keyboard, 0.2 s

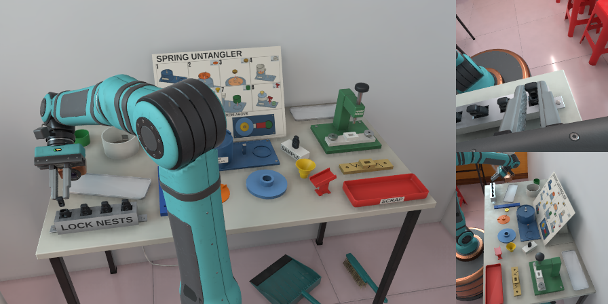R -407 667 718, 12 59 -80, -99 0 -15, 16. Base. Camera 771, 0 60 80, 100 0 0

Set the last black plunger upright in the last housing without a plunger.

> x6
